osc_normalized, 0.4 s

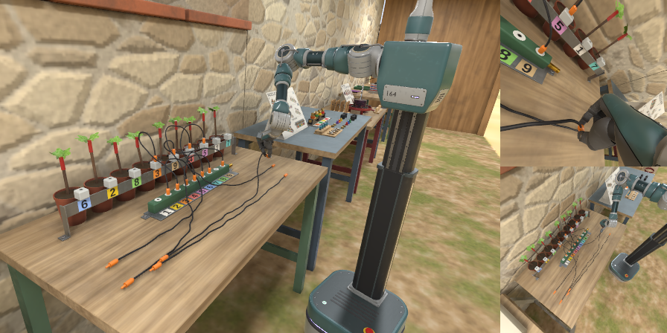R 186 -488 96, -32 2 -95, -11 -99 2, 0, tips 10 37 124, 16 59 126, 6 45 63, -10 43 56, -22 41 51. Base. Camera 1205 360 558, -68 -63 -37, -70 72 6

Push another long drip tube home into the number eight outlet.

[0.431, -0.198, 0.101, -0.159, -0.646, -0.436, 1.00, 0.000, 0.000, 0.000, 0.000, 0.000, 0.000, 0.000, 0.000, 0.000, 0.000, 0.000, 0.000, 0.000, 0.000, 0.000, 0.000, 0.000, 0.000]
